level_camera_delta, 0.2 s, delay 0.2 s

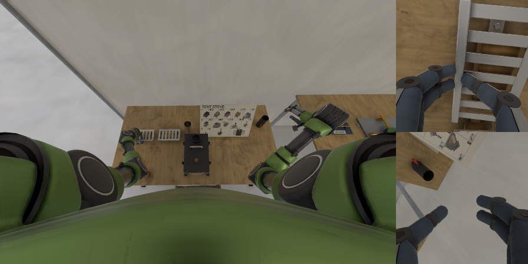R 514 627 392, -14 66 74, -61 -65 46, 40, tips 0 -29 146, 12 28 147, -12 28 146. L -461 1010 383, 0 100 2, -1 -2 100, 5, tips 0 7 144, 12 -16 146, -12 -16 146. Base. Head 0 66. Camera 1070, 0 91 41, 100 0 0

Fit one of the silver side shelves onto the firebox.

R500500500500500500499t500500500i500500500m500500500 L500464500500500500495t500475484i500524489m500524489 B500500500
